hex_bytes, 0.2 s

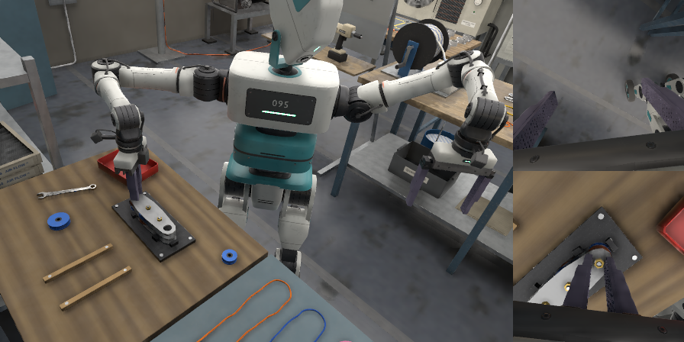R -287 772 849, 0 100 0, 9 0 100, 19. L 518 604 703, 0 100 0, -99 0 11, 128. Base. Camera 845, 6 61 79, 100 -9 0

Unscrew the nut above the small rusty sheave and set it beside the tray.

8008008008037FD423FFE800800800800800800000800800800
